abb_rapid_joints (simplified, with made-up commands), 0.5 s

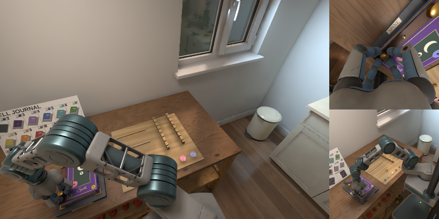R joints -33 -32 41 90 0 49 153, 383 490 80, 0 0 -100, 3 -100 0, 27, tips 0 -23 157, 23 0 157, 0 23 157, -23 0 157. Torso joints 577. Base. Camera 18 136 794, 69 -24 -69, -33 -94 0
MoveAbsJ [-33.4,-31.7,41.1,90.1,-0.1,48.9,153.5], v10, fine, tool0;
g_MoveTo 27.1;
Set_thumb [0.0,-22.9,156.9];
Set_index [23.2,0.0,157.1];
Set_middle [0.0,23.2,157.5];
Set_ring [-22.6,0.0,157.2];
Set_torso [577.4];
Set_base [0.0,0.0,0.0];

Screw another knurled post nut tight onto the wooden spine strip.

MoveAbsJ [-29.2,-37.2,42.0,87.6,0.0,50.5,104.4], v50, fine, tool0;
g_MoveTo 27.7;
Set_thumb [0.0,-23.0,156.9];
Set_index [24.1,0.0,157.0];
Set_middle [0.0,22.6,157.4];
Set_ring [-23.0,0.0,157.2];
